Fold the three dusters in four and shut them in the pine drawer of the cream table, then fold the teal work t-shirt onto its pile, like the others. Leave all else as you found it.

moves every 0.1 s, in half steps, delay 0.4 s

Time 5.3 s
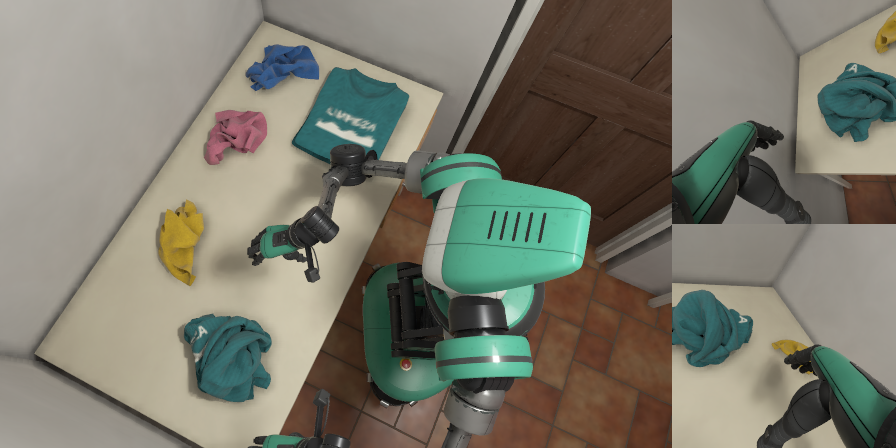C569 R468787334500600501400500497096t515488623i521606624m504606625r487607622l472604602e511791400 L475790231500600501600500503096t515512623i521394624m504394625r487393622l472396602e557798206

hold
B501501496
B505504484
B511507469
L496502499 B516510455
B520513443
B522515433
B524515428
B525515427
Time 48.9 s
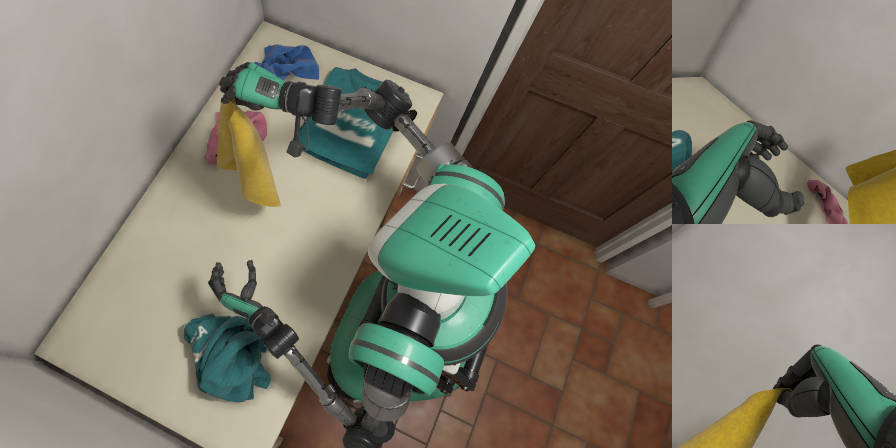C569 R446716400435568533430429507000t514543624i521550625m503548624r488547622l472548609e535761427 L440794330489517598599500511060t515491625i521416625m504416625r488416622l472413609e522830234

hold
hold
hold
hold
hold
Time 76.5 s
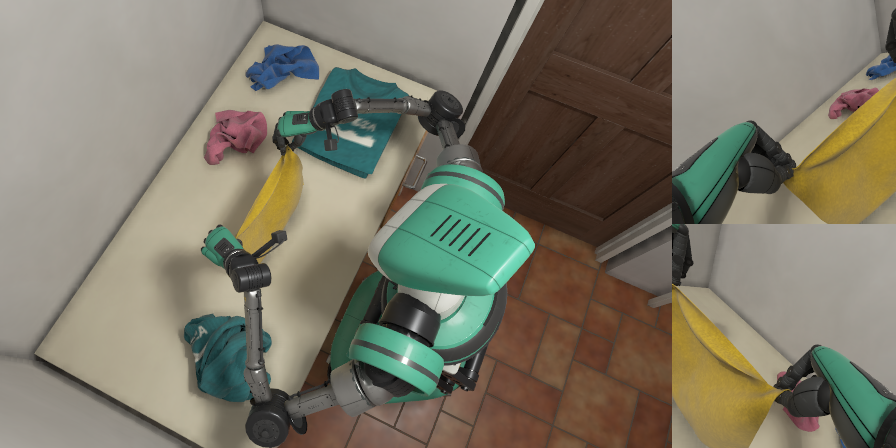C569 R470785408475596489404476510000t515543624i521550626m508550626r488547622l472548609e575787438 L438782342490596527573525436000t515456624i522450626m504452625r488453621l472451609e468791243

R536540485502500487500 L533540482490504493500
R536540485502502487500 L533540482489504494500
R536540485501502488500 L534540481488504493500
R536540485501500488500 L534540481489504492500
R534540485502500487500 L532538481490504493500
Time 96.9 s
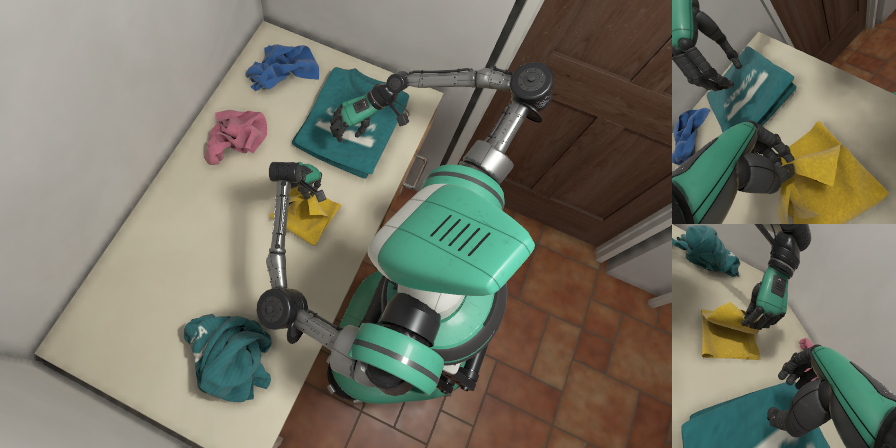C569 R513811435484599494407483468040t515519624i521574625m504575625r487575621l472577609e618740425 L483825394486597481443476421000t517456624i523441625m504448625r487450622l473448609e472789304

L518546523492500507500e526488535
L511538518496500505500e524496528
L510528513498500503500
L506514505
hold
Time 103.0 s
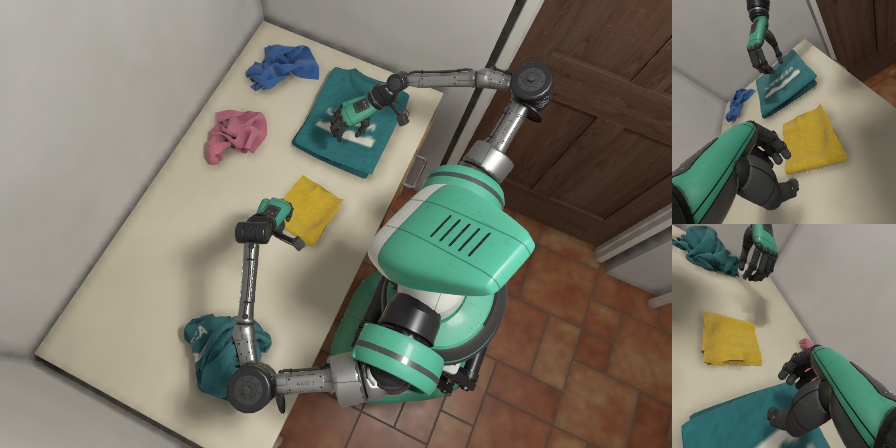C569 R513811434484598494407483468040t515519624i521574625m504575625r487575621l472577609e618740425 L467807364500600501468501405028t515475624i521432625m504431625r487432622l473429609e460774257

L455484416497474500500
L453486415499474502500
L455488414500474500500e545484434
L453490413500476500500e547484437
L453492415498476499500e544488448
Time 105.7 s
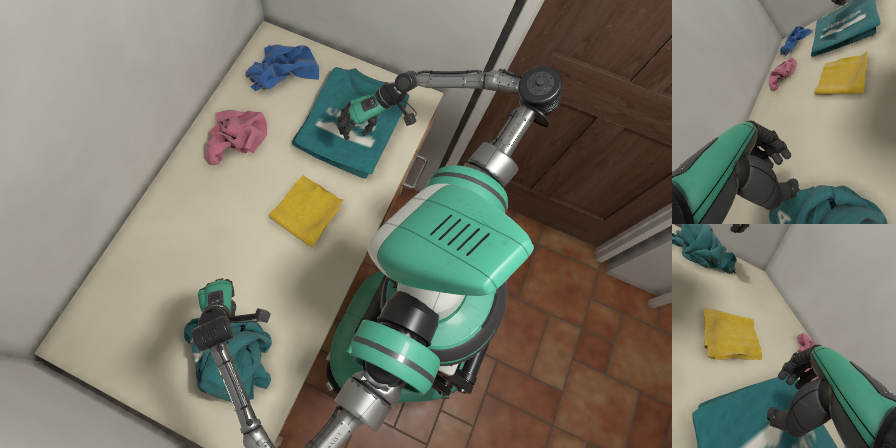C569 R519811437484599495406483472040t515519624i521574625m504575625r487575621l472577609e623740422 L438798309500600500525500403028t515475624i521432625m504431625r487432622l473429609e482766214

L501498466500492500500 B500501480
L500500463500492500500 B499501479
L502500461498492499500 B499500478
L503498460498490499500 B500501478
L502500461500490500500 B500501477
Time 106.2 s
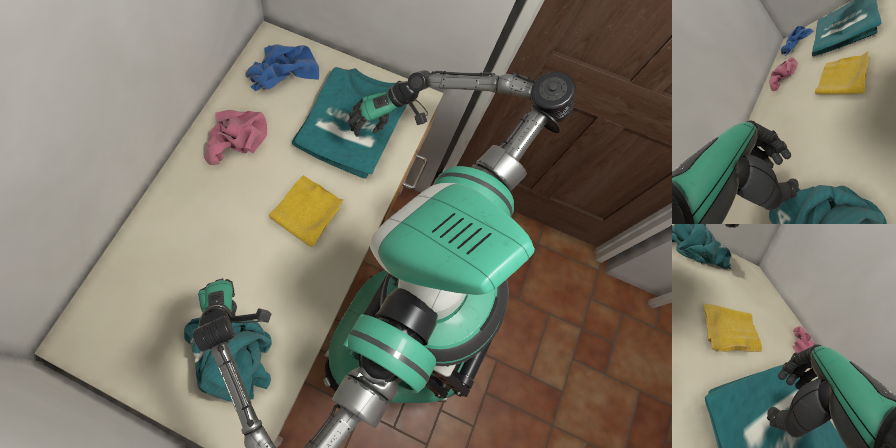C569 R526811439483598496404483477040t515519624i521574625m504575625r487575621l472577609e630740418 L438798309500600500525500403028t515475624i521432625m504431625r487432622l473429609e483764213

L500500460500490500500 B499501476
L501500456500490500500 B499500476
L504498455500490500500 B499501476
L504500458500490500500 B500501475
L501500458498490499500e540498477 B500501474
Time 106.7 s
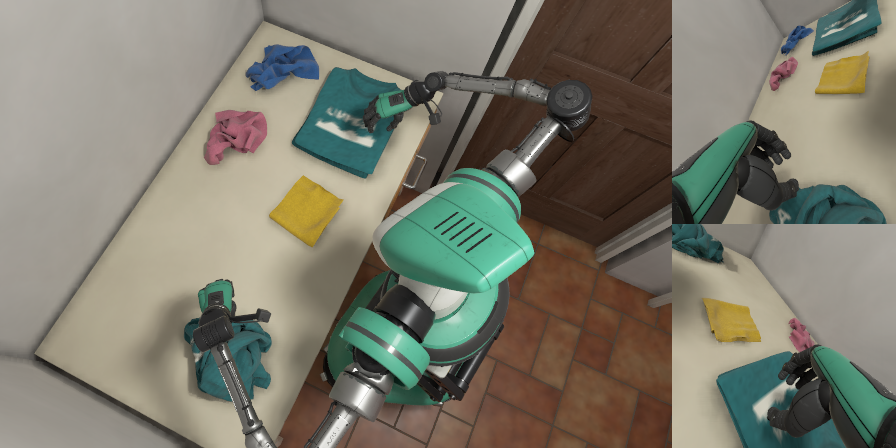C569 R537811441483598497403483486040t515519624i521574625m504575625r487575621l472577609e638740412 L438798309500600500525500403028t515475624i521432625m504431625r487432622l473429609e483762213

L500500457498490499500e538502479 B499501475
L501500456500490500500 B499501475
L504498455500490500500 B499501475
L504500455498490499500 B499501475
L502500457498490499500 B499501475
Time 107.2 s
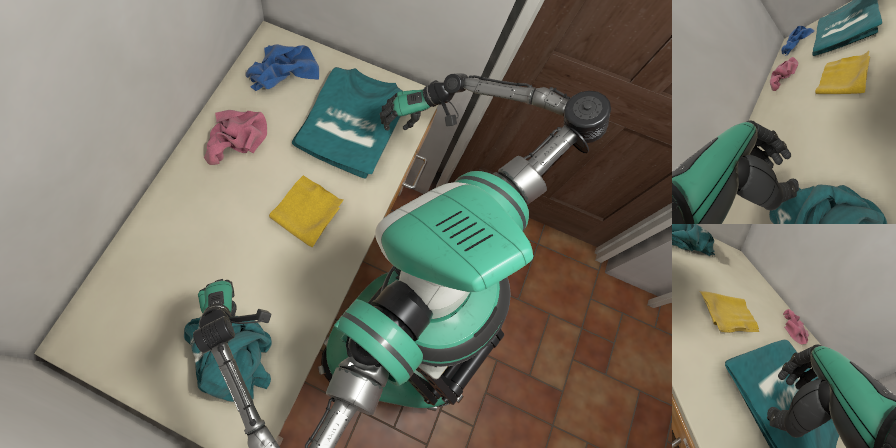C569 R548811443483598499402483494040t515519624i521574625m504575625r487575621l472577609e647740405 L438798309499600500525501403028t515475624i521432625m504431625r487432622l473429609e485760214

L501500458500492500500 B500500476
L500500460500492500500 B500500476
L502498461500490500500 B500501477
L503498460500490500500 B499501477
L500500460500492500500 B499501478
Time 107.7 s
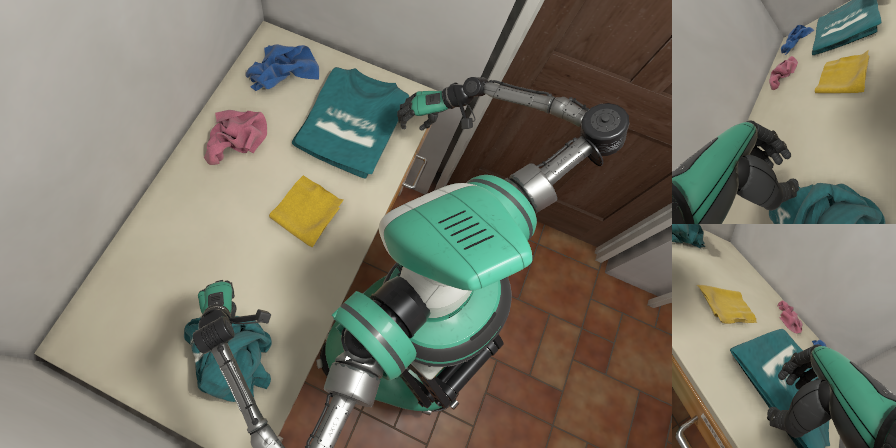C569 R562811444483598501402483504040t515519624i521574625m504575625r487575621l472577609e656740396 L438798308500600500526500403028t515475624i521432625m504431625r487432622l473429609e488759215

L500500463498492499500 B499501479
L501500466498492499500 B500501480
L501500468500492500500 B500500481
L503500470500492500500 B500500482
L502498471500494500500 B499501483
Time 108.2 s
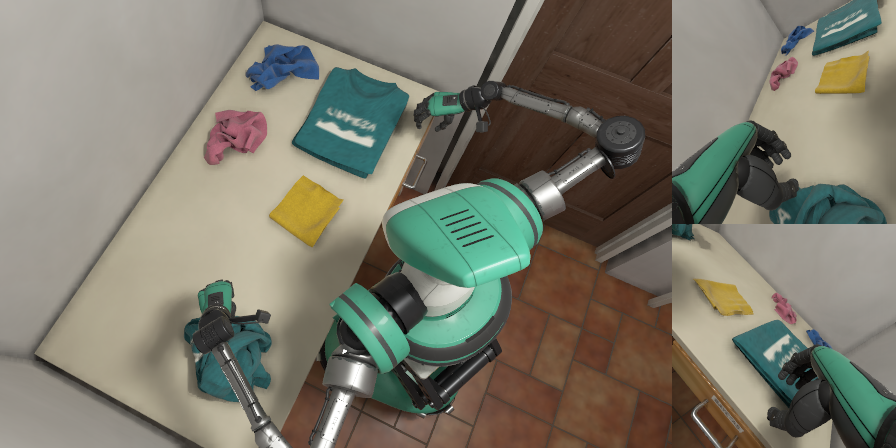C569 R573811443483598502402483512040t515519624i521574625m504575625r487575621l472577609e663740388 L438798308500600501525501403028t515475624i521432625m504431625r487432622l473429609e491759217

L502498471500494500500 B499501484
L500500473500494500500 B500500486
L500500477500494500500 B500500487
L500500483498496499500 B500501488
L500500483498496499500 B500501489
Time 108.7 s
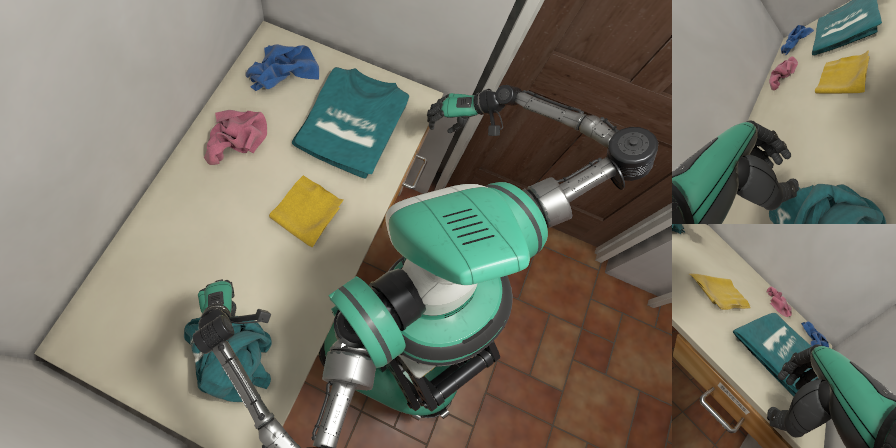C569 R582811442483598503403483519040t515519624i521574625m504575625r487575621l472577609e668740381 L438798309500600500525500403028t515475624i521432625m504431625r487432622l473429609e493759219

L500500483500496500500 B500500491
L500500487 B499500493
L502498491500498500500 B499500494
L500498493 B500500496
B500500497
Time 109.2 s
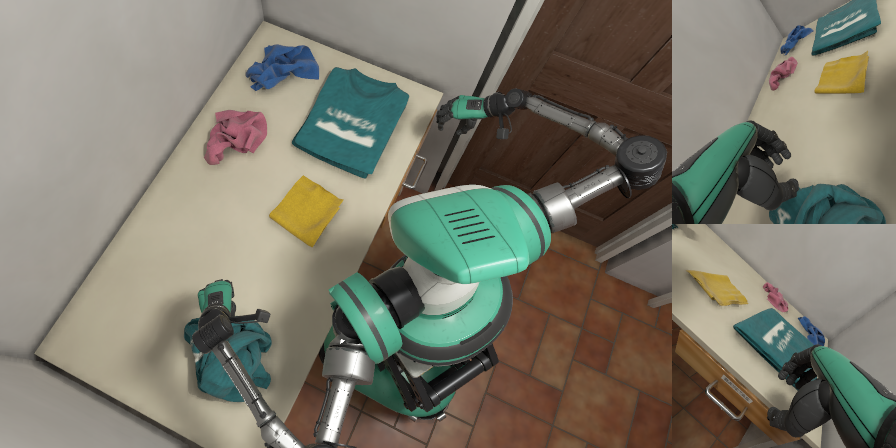C569 R588811441483598504404483524040t515519624i521574625m504575625r487575621l472577609e671740376 L438798309500600500525500403028t515475624i521432625m504431625r487432622l473429609e494759221

L498500499
hold
hold
hold
hold
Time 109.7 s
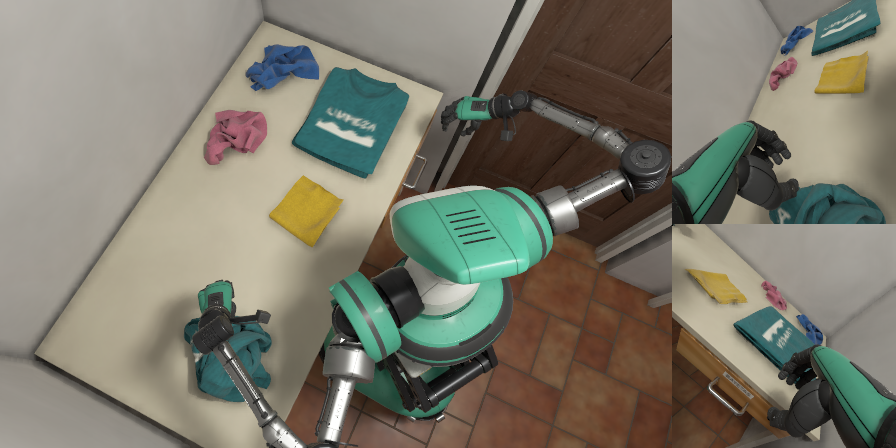C569 R591811440483598504405483526040t515519624i521574625m504575625r487575621l472577609e672740373 L438798308500600500525500403028t515475624i521432625m504431625r487432622l473429609e495760221

B500500496
B499501482
B498502465
B498502454
B498502454
B499502464
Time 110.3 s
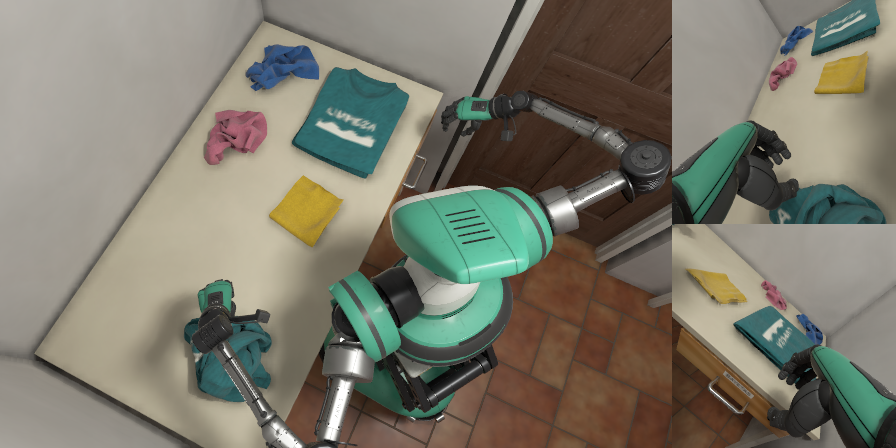C569 R591811440483599504405483526040t515519624i521574625m504575625r487575621l472577609e673740373 L438798309500600500525500403028t515475624i521432625m504431625r487432622l473429609e495760222

B499501482
hold
hold
hold
hold
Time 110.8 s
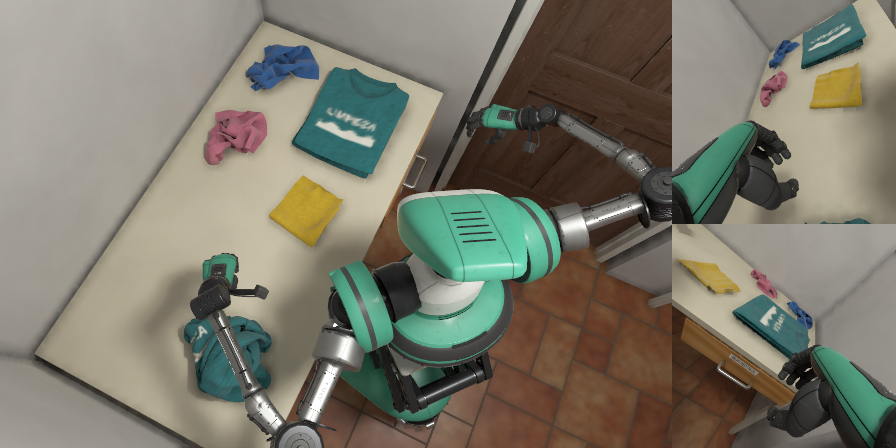C569 R609811435484598507409483538040t515519624i521574625m504575625r487575621l472577609e680740356 L439798325500600500511500401028t515475624i521432625m504431625r487432622l473429609e483760232

hold
R498500499
R493502500500496500500
R481506498500492500500
R468512496500486503500
R454518491500482503500
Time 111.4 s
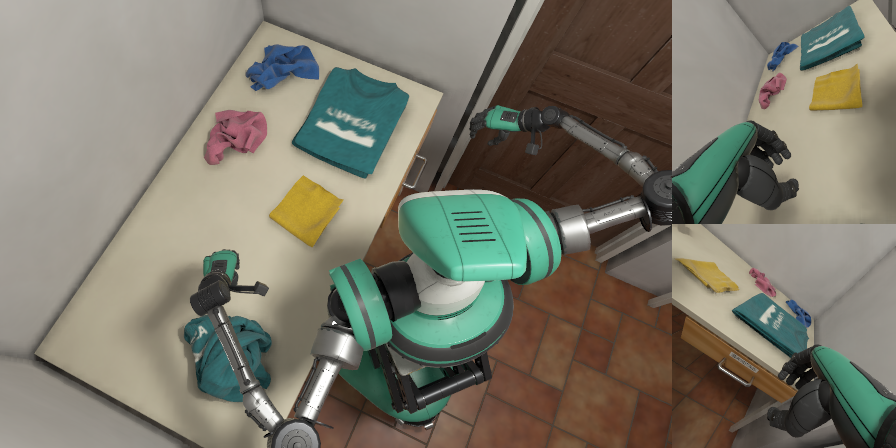C569 R611811434484599507410483540040t515519624i521574625m504575625r487575621l472577609e681740355 L439798327500600500510500400028t515475624i521432625m504431625r487432622l473429609e482760232

R444522488499478504500e497532540
R434522485502474507500e495542546
R425524484503470510500e496558549
R421524479503470512500e495572546
R419524475502472517500e489582544
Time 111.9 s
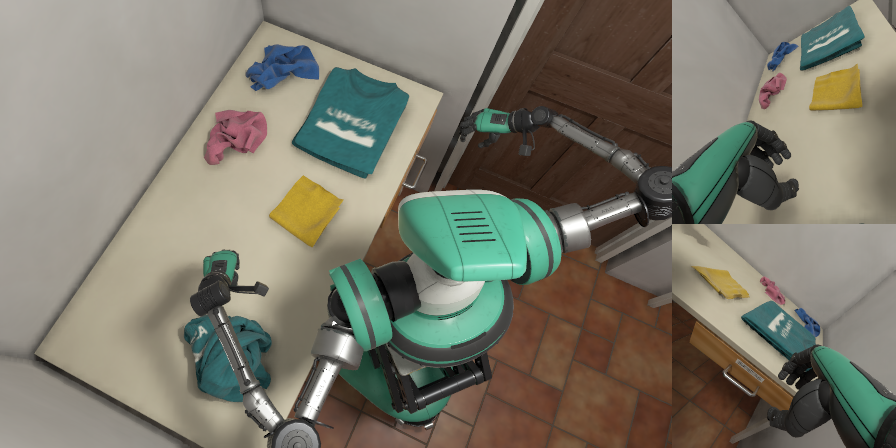C569 R603814432482598505406482530040t515519624i521574625m504575625r487575621l472577609e681745360 L439798327500600500510500400028t515475624i521432625m504431625r487432622l473429609e482760232

R421518476504474521500
R427520478506476522500e484604525
R433510483508482526500e483606510
R448514486507490528500e482612491
R462516491505496526500e480612477
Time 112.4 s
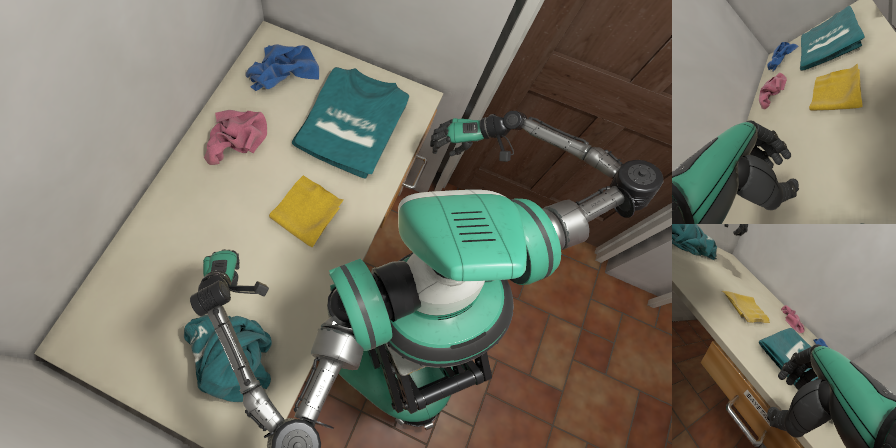C569 R582820427471596501404471504040t515519624i521574625m504575625r487575621l472577609e679761372 L439798327500600500510500400028t515475624i521432625m504431625r487432622l473429609e482760232

R477516500505504524500e476610459
R495522506503510522500e473606442
R513530512503518520500e473598430
R529536514501522516500e471586421
R545546514499524512500e470572413
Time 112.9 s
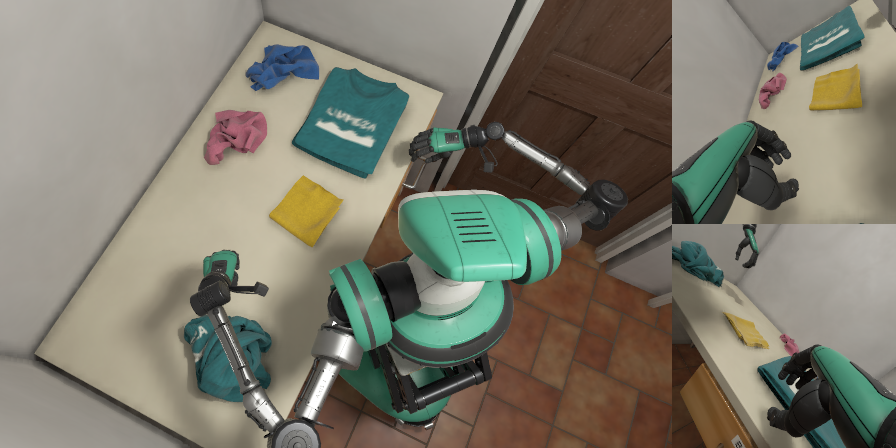C569 R567824424449586503414450491040t515519624i521574625m504575625r487575621l472577609e675789373 L439798327500600500510500400028t515475624i521432625m504431625r487432622l473429609e482760232

R557552510497528508500e470556410
R565560503496528502500e470544410
R570562497494528498500e470534413
R570560493492526497500e473522420
R567554487494524495500e475514429
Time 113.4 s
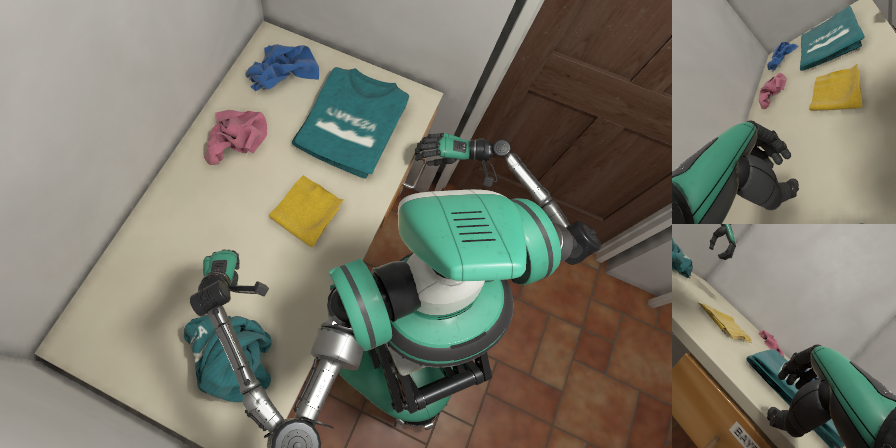C569 R574833427438578514422437506040t515519624i521574625m504575625r487575621l472577609e667814354 L439798327500600500510500400028t515475624i521432625m504431625r487432622l473429609e482760232

R559548484493520492500e479508442
R549540484492516494500e485504454
R535528486495512496500e490500467
R522518491497506498500e493500480
R511508496
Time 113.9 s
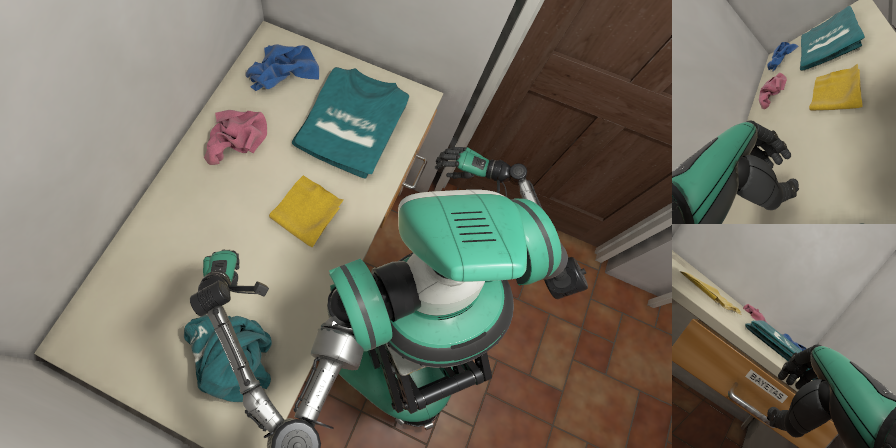C569 R592849426444579524426439528040t515519624i521574625m504575625r487575621l472577609e659822332 L439798327500600500510500400028t515475624i521432625m504431625r487432622l473429609e482760232

hold
hold
R488500503t500502500i500499500m500499500r500499500
R477502508t500506500i500495500m500495500r500495500l500496500
R466506512i500495500
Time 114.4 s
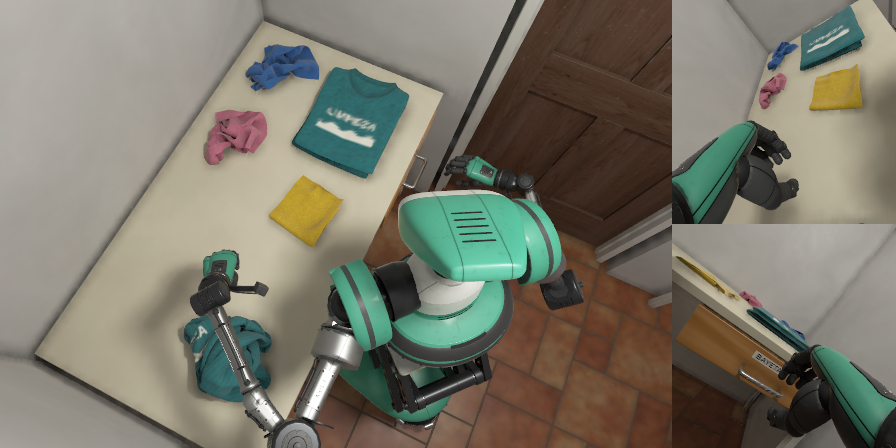C569 R600855423448582525427442536040t515519624i521574625m504575625r487575621l472577609e656823324 L439798327500600500510500400028t515475624i521432625m504431625r487432622l473429609e482760232

R458510513501502498500t500501500i500498500m500498500r500496500l500495500
R455514514t500508498i500495499m500498499
R458516513t500501500i500498500m500498500
R460518513t500506499i500496499m500498500
R462520514t501513496i500493498m500496499
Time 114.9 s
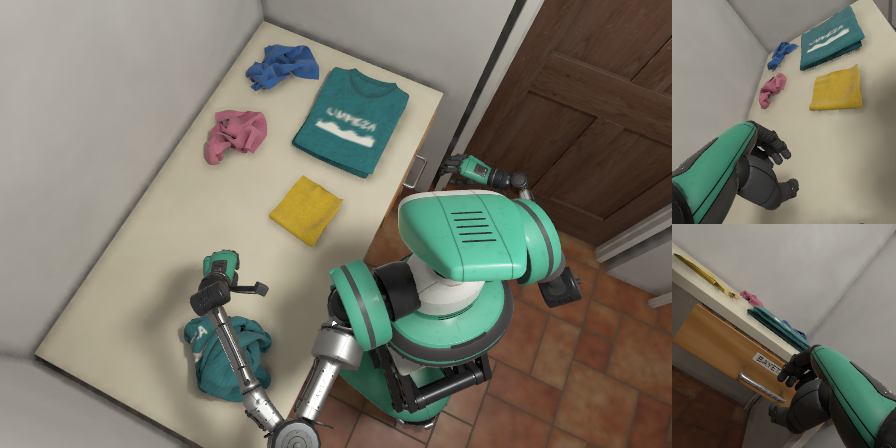C569 R595856425448582525426443536031t515524624i521570625m504571625r487571621l472574609e655824326 L439798327500600500510500400028t515475624i521432625m504431625r487432622l473429609e482760232

R465522514t500498500i500501500m500500501
R468524513t499493502i500504501m500501501
R470526513
R470530513
R474534511
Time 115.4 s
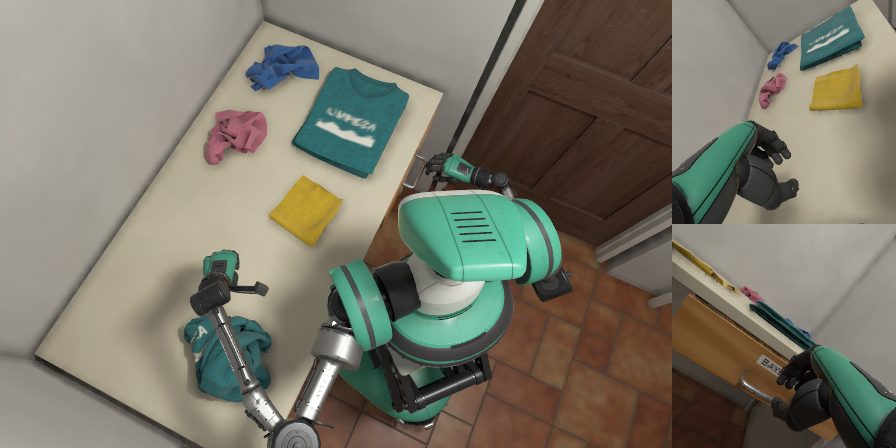C569 R583861429449582525426443536015t516535622i521563624m504567624r487569621l472571609e651828331 L439798327500600500510500400028t515475624i521432625m504431625r487432622l473429609e482760232

R477536510
R481530508
R488524506
R495512504
hold
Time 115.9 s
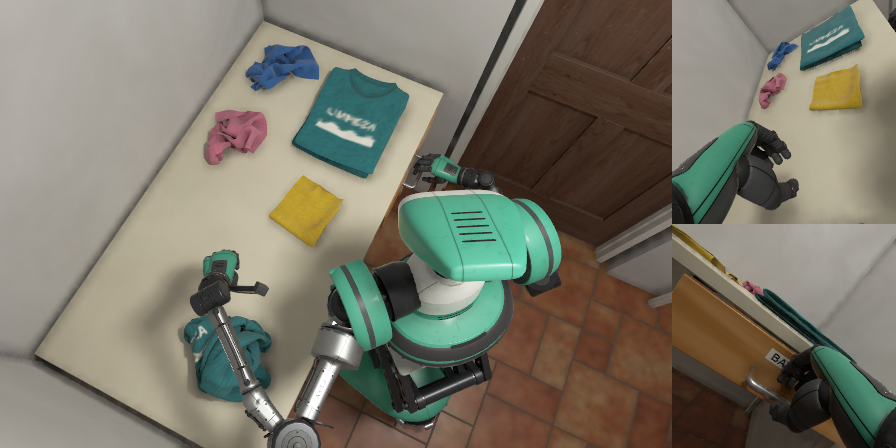C569 R576868432449582525426443536027t515526625i521568625m504568626r487569621l472571609e646831335 L439798327500600500510500400028t515475624i521432625m504431625r487432622l473429609e482760232

Rm500503501
Rm500504501
Rt500504500i500498501m500499501r500497500l500497500
Rt500506500i500496501m500496501r500495500l500495500
Rt500506500i500495500m500496500r500495500l500495500
Rt500505500i500492500m500494500r500495500l500494500
Rt500505500i500493500m500494500r500495500l500494500
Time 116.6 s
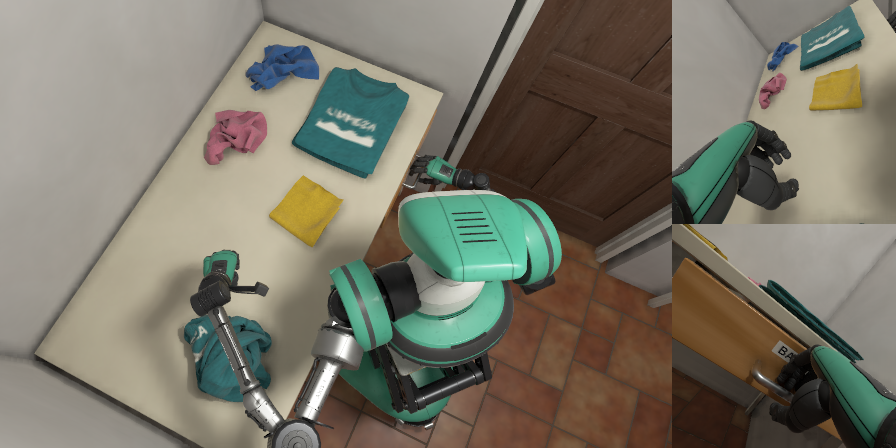C569 R573873433448582526427442536026t515526625i521568625m504565625r487569621l472571609e642833337 L439798327500600500510500400028t515475624i521432625m504431625r487432622l473429609e482760232

Rt500505500i500493500m500495500r500495500l500494500
Rt500505500i500492500m500494500r500495500l500494500
Rt500505500i500493500m500494500r500495500l500494500
Rt500502499i500497498m500499499r500494500l500493500
Rt501510496i499495497m500500498r500492500l501496499
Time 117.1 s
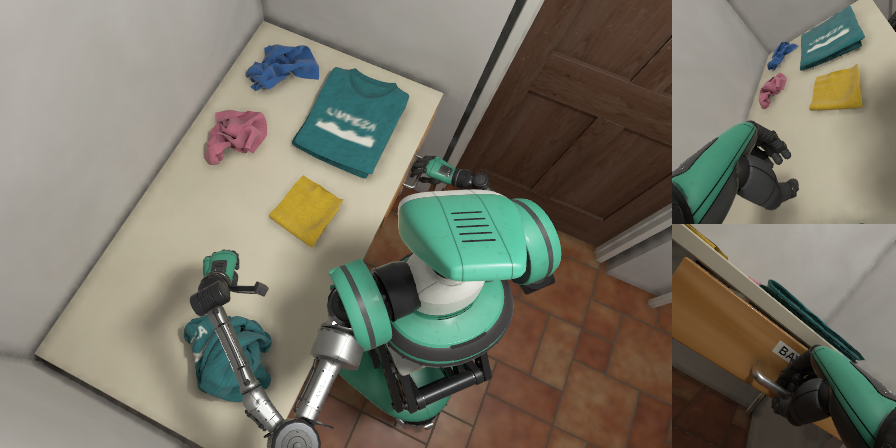C569 R573873433449582526426443536009t515534625i521558626m504557626r487561622l472561609e642833337 L439798327500600500510500400028t515475624i521432625m504431625r487432622l473429609e482760232

Rt502520492i499491496m500498498
Rt504529487i499487494m500494497l501496499
Rt504527488m500495498r501495498l501497499
Rl501496499
Rr501495498l501495498
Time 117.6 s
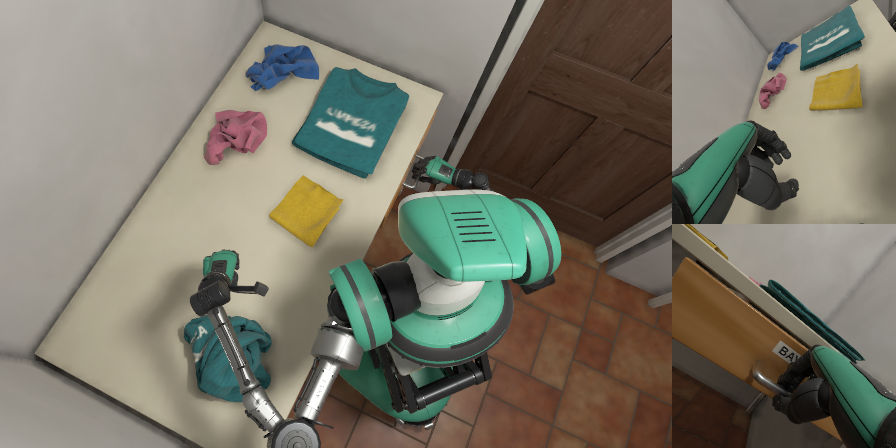C569 R573873433449582526426443536000t515537624i521550624m504553624r487551622l472555610e642833337 L439798327500600500510500400028t515475624i521432625m504431625r487432622l473429609e482760232

R501494498t503526488
hold
R503494500
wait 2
R507494498l501497499
R513494492
R524494488
R535494484
R540494480
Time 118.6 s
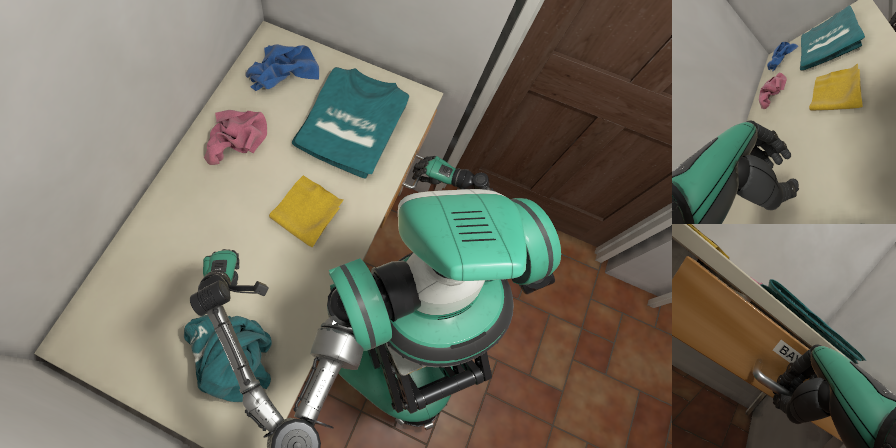C569 R573874433449582526426443535000t515539624i521549624m504549623r487549622l471555610e642833337 L439798327500600500510500400028t515475624i521432625m504431625r487432622l473429609e482760232

R543494480
R542494481
R540494480
R540494480
R543494480
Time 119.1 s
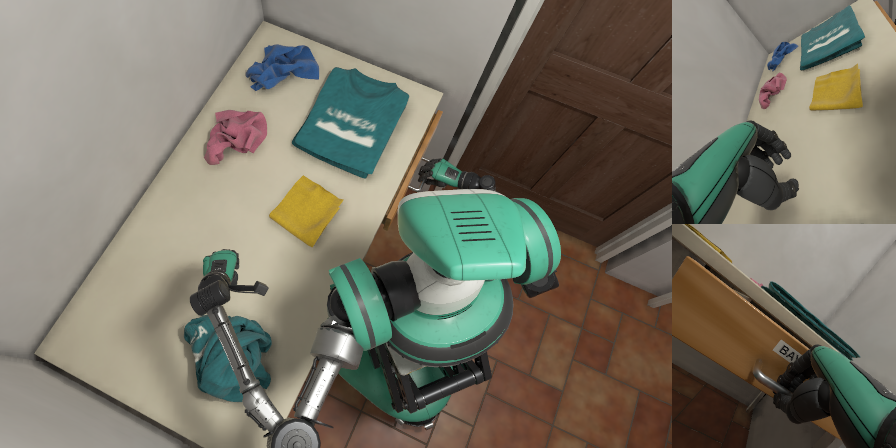C569 R579874431449582526426443535000t515539624i521549624m504549623r487550622l472556610e645832334 L439798327500600500510500400028t515475624i521432625m504431625r487432622l473429609e482760232

R543494480
R543494480
R542494481
R542494481
R542494481
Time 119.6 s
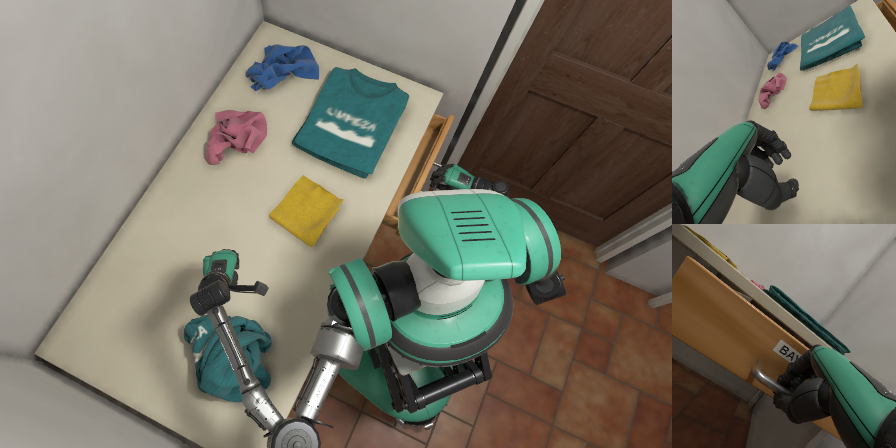C569 R589874426448582526426442535000t515539624i521549624m504549623r487550622l472556610e648829328 L439798327500600500510500400028t515475624i521432625m504431625r487432622l473429609e482760232

R543494480
R543494480
R542494481
R540494480
R542494481498502499500
